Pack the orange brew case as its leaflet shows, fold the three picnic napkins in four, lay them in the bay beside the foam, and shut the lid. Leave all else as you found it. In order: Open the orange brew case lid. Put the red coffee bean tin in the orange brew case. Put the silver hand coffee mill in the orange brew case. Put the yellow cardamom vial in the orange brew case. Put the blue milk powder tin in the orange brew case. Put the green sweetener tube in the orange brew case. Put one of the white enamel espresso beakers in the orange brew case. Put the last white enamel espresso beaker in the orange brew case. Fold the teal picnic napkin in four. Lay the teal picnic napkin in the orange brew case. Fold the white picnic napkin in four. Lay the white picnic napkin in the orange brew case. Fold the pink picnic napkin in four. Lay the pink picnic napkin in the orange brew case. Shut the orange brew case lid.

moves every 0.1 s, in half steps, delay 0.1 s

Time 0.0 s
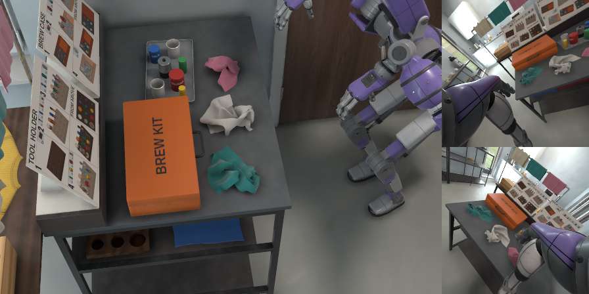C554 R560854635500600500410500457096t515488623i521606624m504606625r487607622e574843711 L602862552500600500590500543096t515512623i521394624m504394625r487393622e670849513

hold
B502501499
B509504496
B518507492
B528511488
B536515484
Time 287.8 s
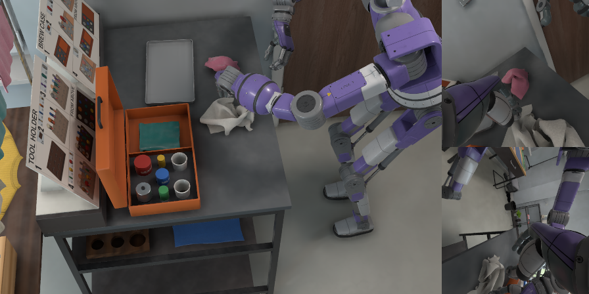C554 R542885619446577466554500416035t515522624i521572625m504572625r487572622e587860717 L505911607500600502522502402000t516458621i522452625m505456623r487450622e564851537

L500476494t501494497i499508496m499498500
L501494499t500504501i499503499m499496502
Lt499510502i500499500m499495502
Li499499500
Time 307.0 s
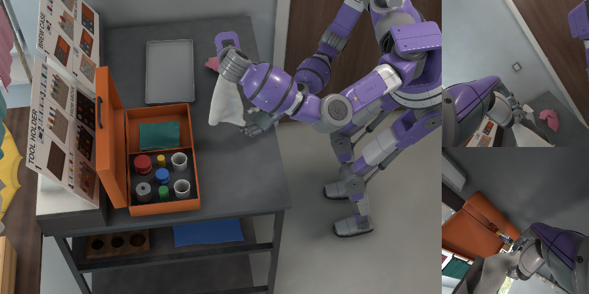C554 R518899568430447452457585470032t515524624i521571625m504572625r487570622e601899659 L506827571494591540515541410000t516465623i523451625m504455624r487453622e573823511

Rm500496500r500494500
Rt500504500i500495500m500495500r500494500
Ri500495500m500495500r500494500
Rt500504500i500495500m500495500r500494500
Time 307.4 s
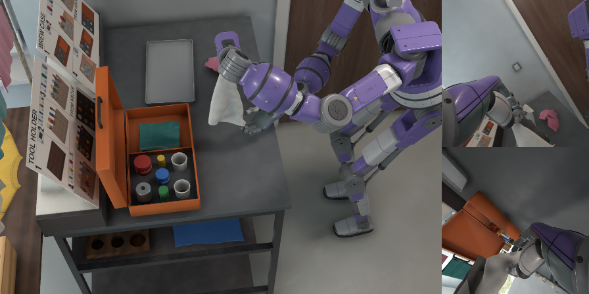C554 R518899568430447452457585470023t515527624i521566625m504566625r487563622e601899659 L506827571494591540515541410000t516465623i523451625m504455624r487453622e573823511

Rt500504500i500495500m500495500r500494500
Rt500504500i500495500m500495500r500494500
Rt500504500i500495500m500495500r500494499
Rt500504500i500495500m500495500r500494499
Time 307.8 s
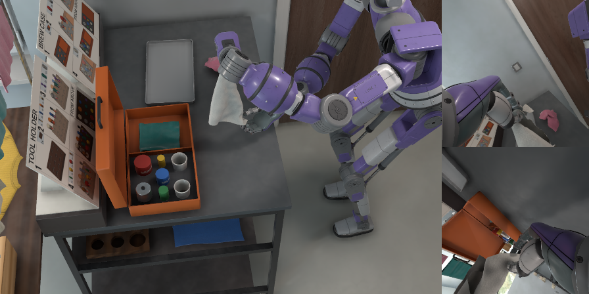C554 R518899568430447452457585470013t515532624i521560626m504560625r487555622e601899659 L506827571494591540515541410000t516465623i523451625m504455624r487453622e573823511

Rt500504500i500495500m500495500r500494500
Rt499504500i500494500m500495500r500495500
Rt499504500i500494500m500494500r500496500
Rt500505500i500494499m500494500
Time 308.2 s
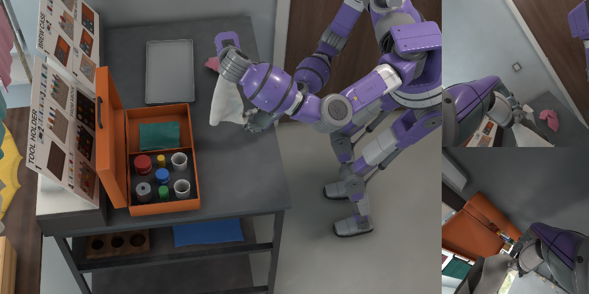C554 R518899568430447452457585470002t515536624i521554626m504554626r487549622e601899659 L506827571494591540515541410000t516465623i523451625m504455624r487453622e573823511

Rt500505500i500494498m500494499
Rt500505500m500495500
Rt500507500
Rt501507498i500498499m500498499
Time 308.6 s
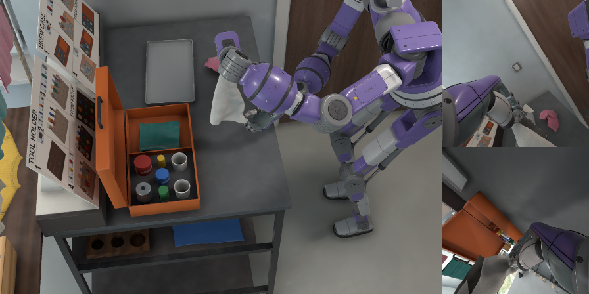C554 R518899568430447452457585470000t514538625i521550625m504548626r487547622e601899659 L506827571494591540515541410000t516465623i523451625m504455624r487453622e573823511

Rt502515495i499493498m501496498
Rt502522491i499488496m501493496
Rt503524490i499486495
hold
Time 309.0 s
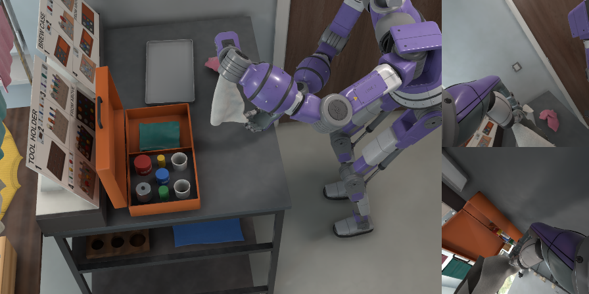C554 R518899568430447452457585470000t515541625i521550626m504548626r487547622e601899659 L506827571494591540515541410000t516465623i523451625m504455624r487453622e573823511

Rm501493496
hold
hold
hold
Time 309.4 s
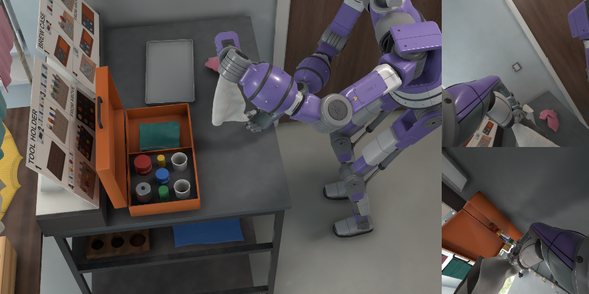C554 R518899568430447452457585470000t515542624i524547625m503547625r487547622e601899659 L506827571494591540515541410000t516465623i523451625m504455624r487453622e573823511

Ri495491496
hold
hold
Ri498488495
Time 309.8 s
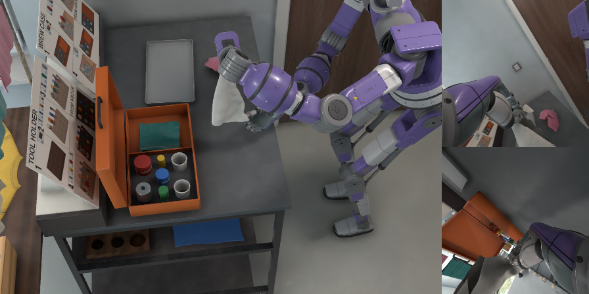C554 R518899568430447452457585470000t514542624i521549625m503547625r487547622e601899659 L506827571494591540515541410000t516465623i523451625m504455624r487453622e573823511

hold
Rt504522491
hold
hold
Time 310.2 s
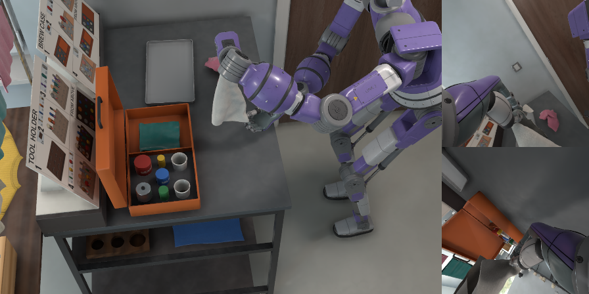C554 R518899568430447452457585470000t514540625i517549625m503548626r487547622e601899659 L506827571494591540515541410000t516465623i523451625m504455624r487453622e573823511

hold
hold
hold
hold
